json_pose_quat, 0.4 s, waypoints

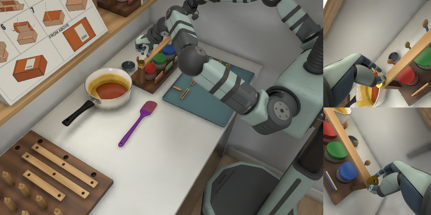R 686 -74 151, -1 0 -100, 90 43 -1, 12, tips 13 22 104, 13 56 105, 6 38 53, -8 36 47. L 644 178 172, 0 0 -100, -98 -18 0, 5, tips 13 -27 105, 13 -52 106, 5 -37 62, -8 -34 56. Base. Camera -48 888 971, 42 -50 -76, -74 -67 3
{"right": {"position": [0.686, -0.074, 0.151], "rotation": [0.005, -0.532, -0.847, 0.001], "gripper": 0.012, "thumb": [0.013, 0.022, 0.104], "index": [0.013, 0.056, 0.105], "middle": [0.006, 0.038, 0.053], "ring": [-0.008, 0.036, 0.047]}, "left": {"position": [0.644, 0.178, 0.172], "rotation": [0.003, -0.769, 0.639, 0.000], "gripper": 0.005, "thumb": [0.013, -0.027, 0.105], "index": [0.013, -0.052, 0.106], "middle": [0.005, -0.037, 0.062], "ring": [-0.008, -0.034, 0.056]}, "base": [0.000, 0.000, 0.000]}

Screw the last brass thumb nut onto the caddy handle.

{"right": {"position": [0.687, -0.074, 0.151], "rotation": [0.005, -0.532, -0.847, 0.002], "gripper": 0.000, "thumb": [0.014, 0.033, 0.102], "index": [0.014, 0.046, 0.103]}, "left": {"position": [0.645, 0.178, 0.172], "ring": [-0.008, -0.035, 0.056]}}
